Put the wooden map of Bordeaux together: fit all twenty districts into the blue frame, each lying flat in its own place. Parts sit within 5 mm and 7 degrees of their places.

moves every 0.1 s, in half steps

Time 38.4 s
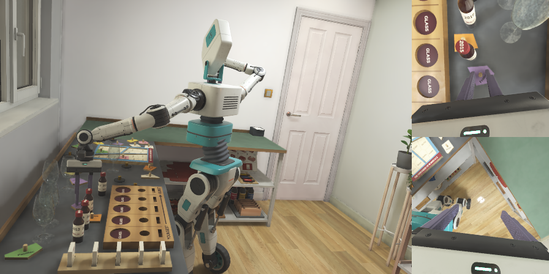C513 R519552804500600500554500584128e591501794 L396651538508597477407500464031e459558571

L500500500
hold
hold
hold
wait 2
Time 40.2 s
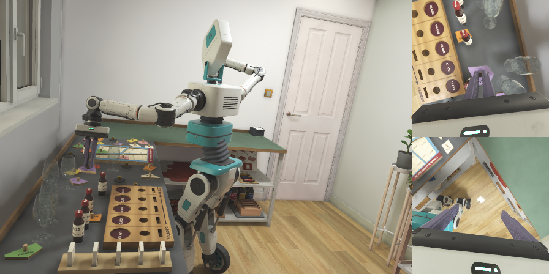C513 R519552804500600500554500584128e591501794 L392617562502597475400499491011e465556569

L484422577502534498500e478490505
L484426575502534498500e474476505
L484436581500534498500
L484450587500534500500
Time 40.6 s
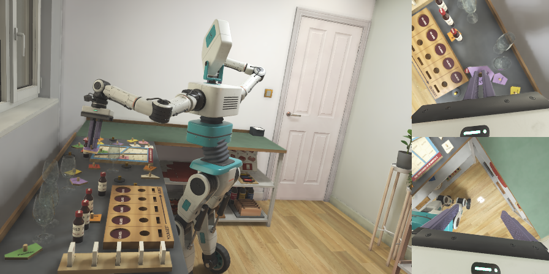C513 R519552804500600500554500584128e591501794 L388601580496597476402500517011e460552570

L481472595500536500500
L481492603500536500500
L478500609502534500500
L478500609502534500500
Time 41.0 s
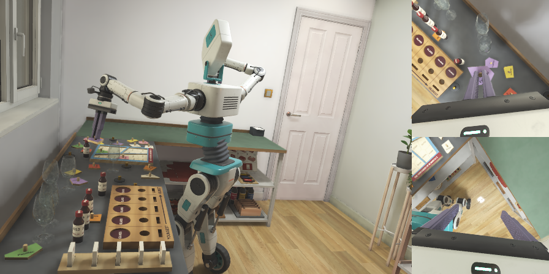C513 R519552804500600500554500584128e591501794 L384597602489597477410500543011e450548573

L480500609502534498500
L481500607502534500500
L479500607502536500500
L478500609502536500500
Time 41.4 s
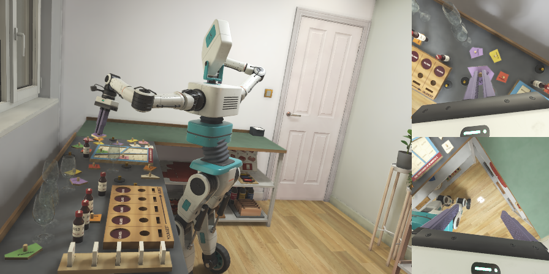C513 R519552804500600500554500584128e591501794 L379598625484597481424500565011e438544581

L480500609500534500500
L481500607500534500500e445478555
L479500607502536500500e449476557
L479500607502534500500
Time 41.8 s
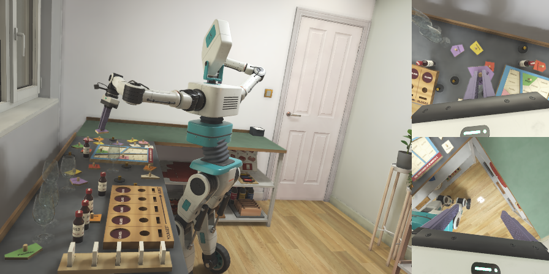C513 R519552804500600500554500584128e591501794 L375598649480597486444501583011e425539594

L481500607502534500500
L478500609502536502500
L478500609502536502500
L481500607500534500500
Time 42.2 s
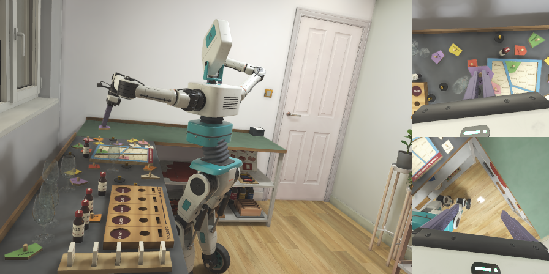C513 R519552804500600500554500584128e591501794 L370598673477597492468500595011e415536609

L481506605500534500500
L481514601502536502500e476494573
L483538591502536502500
L486562581502534500500
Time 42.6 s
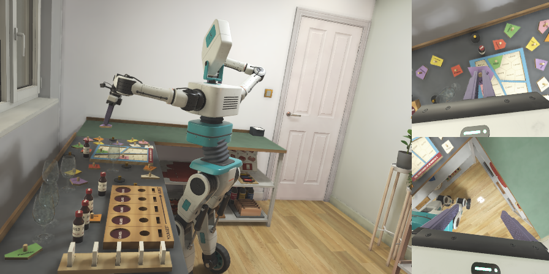C513 R519552804500600500554500584128e591501794 L366602695476597498494501600011e409536626

L486578575502534500500
L484580571502534502500
L484580571500536502500
L486580571500536500500
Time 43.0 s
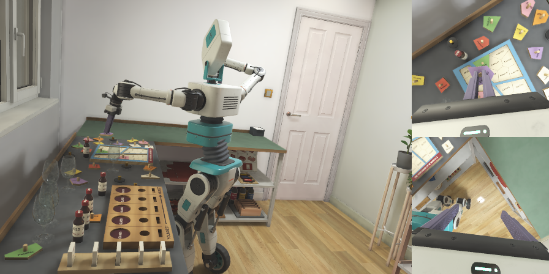C513 R519552804500600500554500584128e591501794 L363619712477597504520500598011e407544640

L486582573502534500500
L486582569502534502500
L489576554500534502500
L490566538500532502500
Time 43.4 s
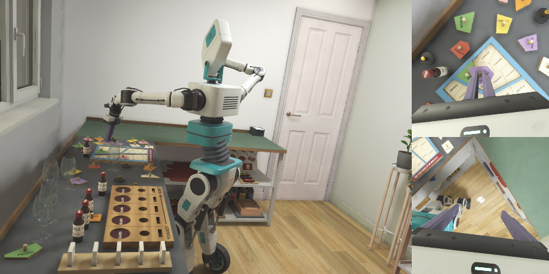C513 R519552804500600500554500584128e591501794 L360636726479597510545500589011e408553654

L493546518502524502500
L498528504502516500500
L498512498
L500504498500502500500
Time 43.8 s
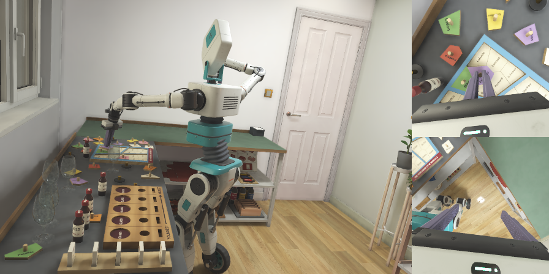C513 R519552804500600500554500584128e591501794 L360643729481597514556500583011e409558657

L500500500
hold
hold
hold
L498502500
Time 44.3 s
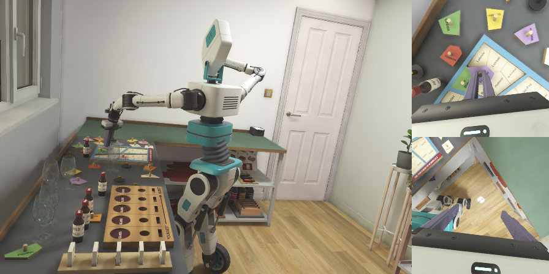C513 R519552804500600500554500584128e591501794 L359643729480597514557500582011e409558657

L498506500
L498512500
L500516500
L500516498
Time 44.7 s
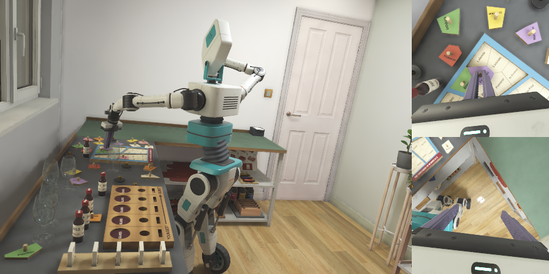C513 R519552804500600500554500584128e591501794 L359646729481597514557500582011e409559657

L500512498500500502520
L500506500
L500502500
hold
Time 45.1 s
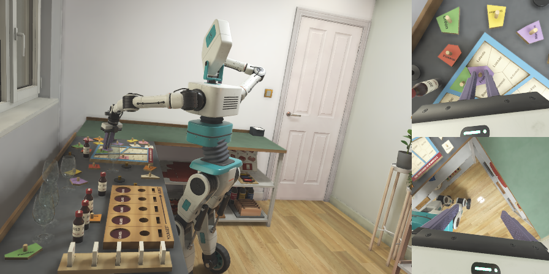C513 R519552804500600500554500584128e591501794 L359647728480597514557500582031e409560657

hold
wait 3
L500496500500496498500
L500488498498494498500
L500472494498488498500
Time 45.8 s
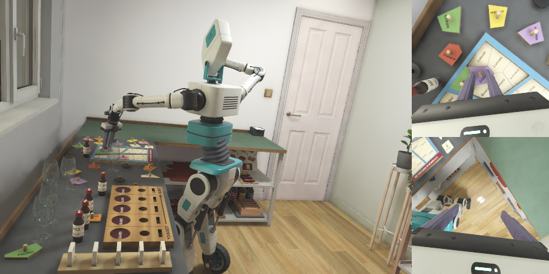C513 R519552804500600500554500584128e591501794 L359646728480597513554500584031e409559658

L501462484498480496500
L502464454496474494500
L506470428496472492500
L509478406496472492500
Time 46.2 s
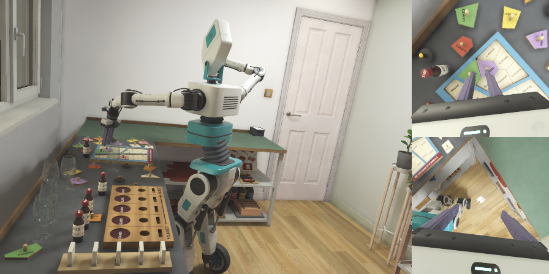C513 R519552804500600500554500584128e591501794 L360639719482598507539500592031e407554651

L509484396496472492500
L510488392496470492500
L510490392499470490500
L511496392499472490500e512484417
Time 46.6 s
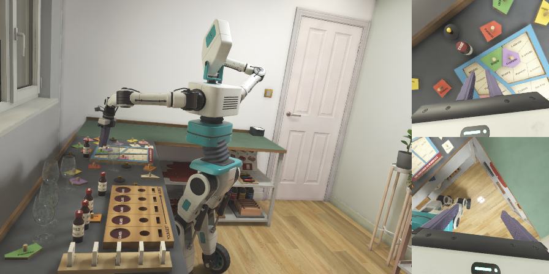C513 R519552804500600500554500584128e591501794 L362636696487599502517500599031e408551631

L511502392498472492500
L509508394498470492500
L509512394499470490500
L509516394501472490500
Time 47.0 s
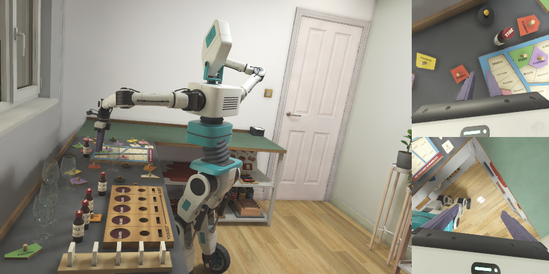C513 R519552804500600500554500584128e591502793 L364637673493600500495500600031e412550615

L509518400500472492500
L508522422500474492500
L505524448500478494500
L503520472500484496500
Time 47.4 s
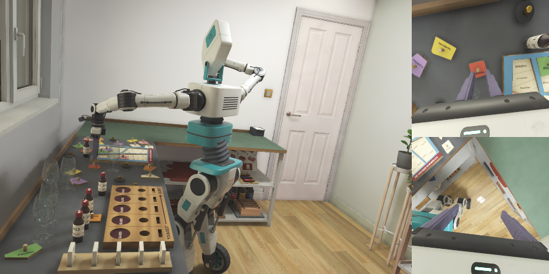C513 R519552804500600500554500584128e591502793 L366642655499600500476500597031e417551604

L503512490500492498500
L498504500500496498500
L498502502
hold
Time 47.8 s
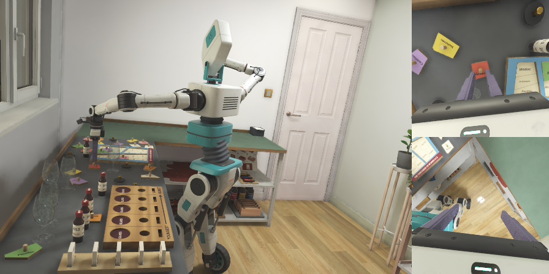C513 R519552804500600500554500584128e591502793 L366643654500600500471500596031e417551605

hold
hold
L500510500
L498522500
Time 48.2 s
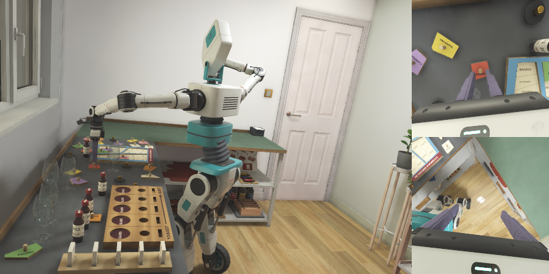C513 R519552804500600500554500584128e591502793 L366645654500600500472500596031e417552605

L498530498
L498530500
L498524502
L500514500
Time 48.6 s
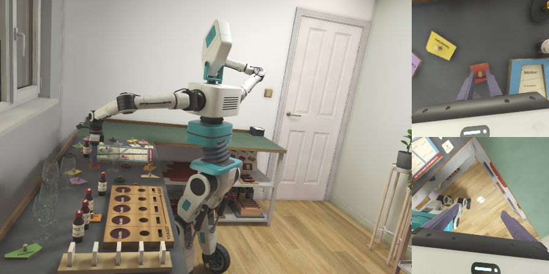C513 R519552804500600500554500584128e591502793 L366650654500600500472500596031e416554607

L500506500
hold
hold
L500500500500500500469
hold
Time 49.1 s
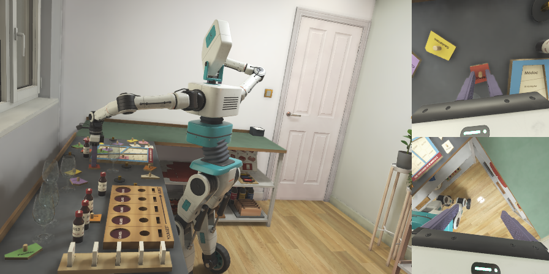C513 R519552804500600500554500584128e591502793 L366651654500600500472500596031e416554607

hold
hold
hold
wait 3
L500496500
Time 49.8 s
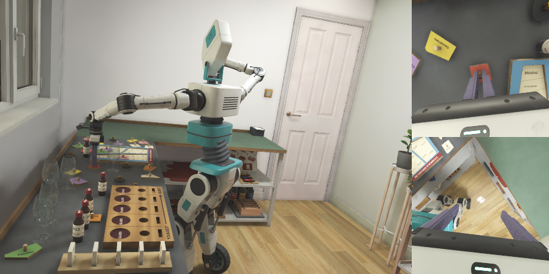C513 R519552804500600500554500584128e591502793 L366651654500600500472500596011e416554607

L500490500
L500476500500502500500
L500462502
L501450510500502500500
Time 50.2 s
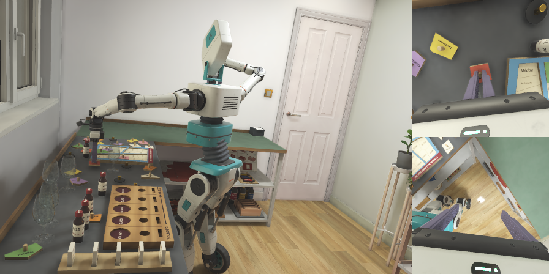C513 R519552804500600500554500584128e591502793 L366645654500600500473500596011e417553605

L507448522500502500500
L516456547500502500500e491482514
L524468571500504500500e482484531
L529478592
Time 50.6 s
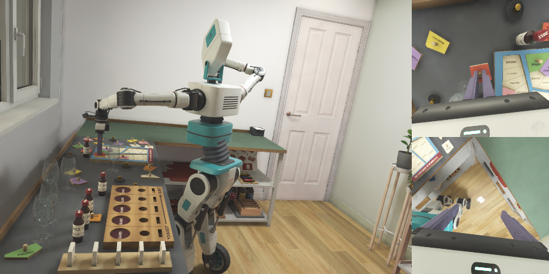C513 R519552804500600500554500584128e591501794 L370636666500600500475500597011e415549608

L533484600500502500500
L541488598500502498500
L552492589500504498500
L568500574
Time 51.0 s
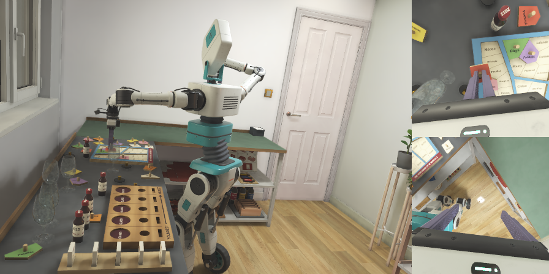C513 R519552804500600500554500584128e591501794 L380634687500600499477501597011e410549620

L583506558502502500500
L594512549502502500500
L598516543e495504520
L590522535500504498500e495506524
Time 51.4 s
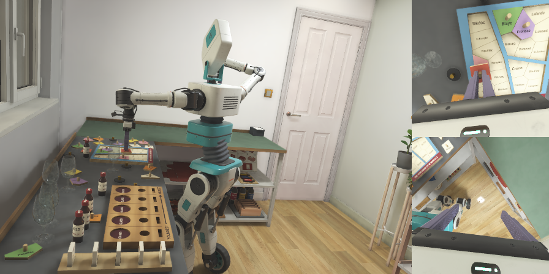C513 R519552804500600500554500584128e591501794 L400637697499600500478500598011e409550624

L575526530e495510528
L549530519500502498500
L524528509
L510520505
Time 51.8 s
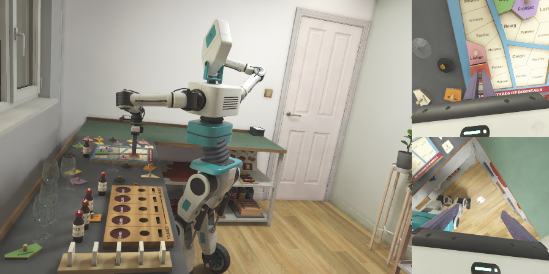C513 R519552804500600500554500584128e591501794 L409643701500600500480500598011e408553629

L502512500
hold
L498502500
hold
hold
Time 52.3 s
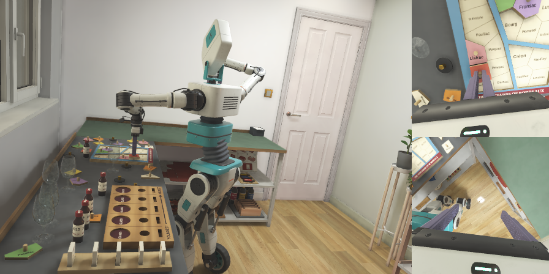C513 R519552804500600500554500584128e591501794 L409644701500600500480500598011e408554629

hold
L502502500500502502500
L502506500
L500512500
L498514500
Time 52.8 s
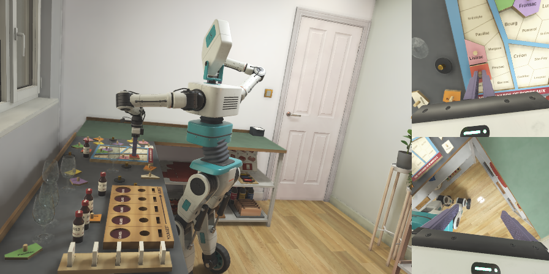C513 R519552804500600500554500584128e591501794 L409645701500600500481500598011e408554630

L498512498
L498508496
L498506496
L498508498498500500520
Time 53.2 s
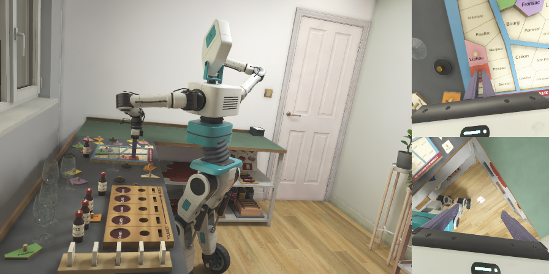C513 R519552804500600500554500584128e591501794 L409647701500600500481500598011e408555630

hold
hold
hold
hold
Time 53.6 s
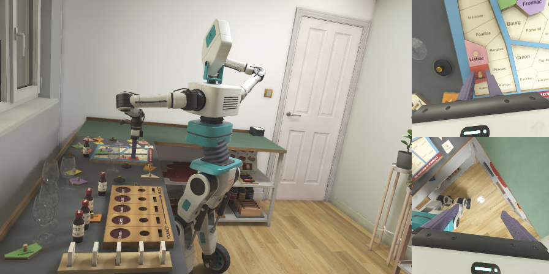C513 R519552804500600500554500584128e591501794 L409648701500600499481501598031e408556630

hold
L500494500502500498500
L502488500502498498500
L504472496500494494500
L512460491501490490500
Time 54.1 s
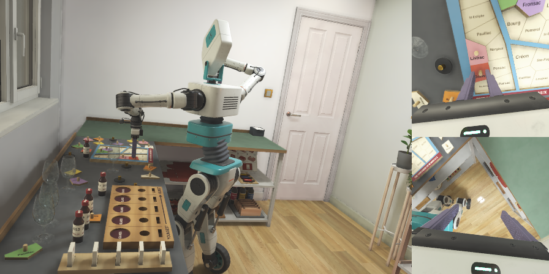C513 R519552804500600500554500584128e591501794 L409645700502600500479501598031e408554629

L531460474503486488500
L552466455505484488500
L567476441505484488500
L575490434505484488500
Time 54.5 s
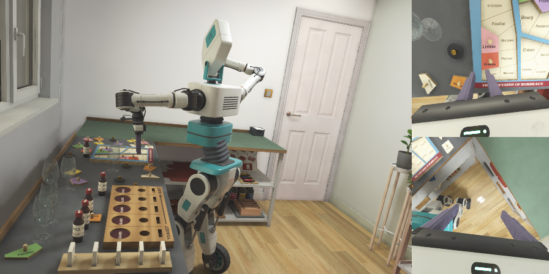C513 R519552804500600500554500584128e591501794 L419637691510599504468500595031e412552616

L580504432503486486500
L575514436503486486500
L563522447505486488500
L544526462505488490500
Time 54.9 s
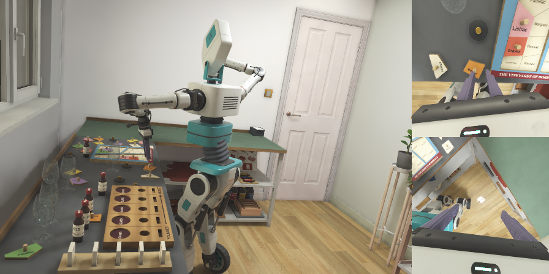C513 R519552804500600500554500584128e591502794 L435640678518598509457500590031e420553600

L523522481502492492500
L508514494
L500506498500498498500
hold
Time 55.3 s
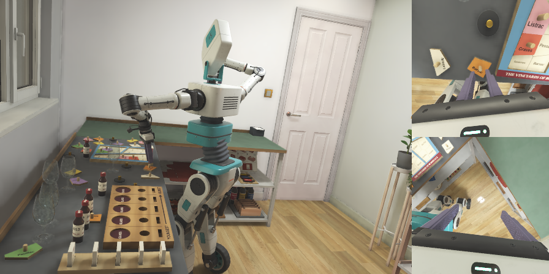C513 R519552804500600500554500584128e591502794 L438643675521597511454500589031e422553597

hold
L500500502
hold
hold
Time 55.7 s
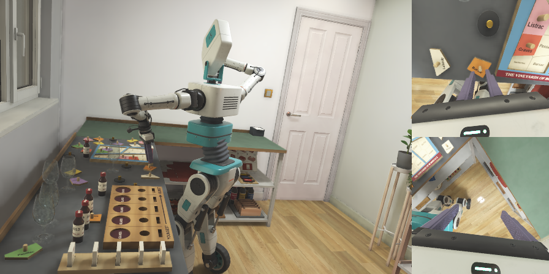C513 R519552804500600500554500584128e591501794 L438643675521597511454500589031e422553597

L500510500e496496506
L500520500
L500528500
L500530500
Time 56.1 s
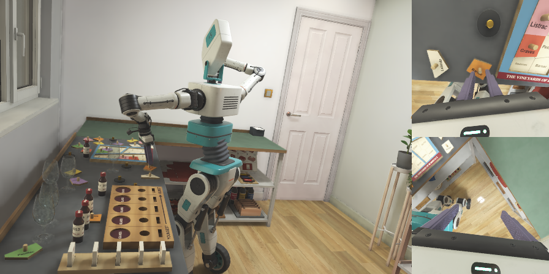C513 R519552804500600500554500584128e591501794 L438647676521597511454500589031e421554598

L498524500
L500514500
L502506500
L500502500
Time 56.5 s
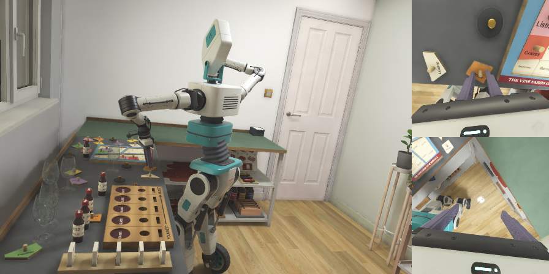C513 R519552804500600500554500584128e591501794 L438651676521597511454500589031e421555599

hold
L500500500500500500469
L500500500
hold
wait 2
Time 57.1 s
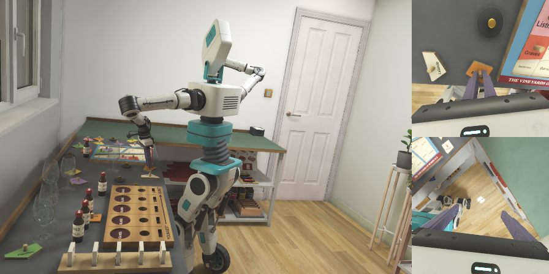C513 R519552804500600500554500584128e591501794 L438651676521597511454500589012e421555599

hold
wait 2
L500496500
L500488500500496500500
L500470500500492500500
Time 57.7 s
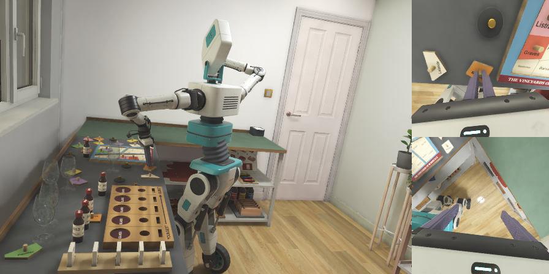C513 R519552804500600500554500584128e591501794 L438650676521597511453500588011e421555599

L500456502500488500500
L495448514500484500500
L488448529500482500500
L477458555500482498500
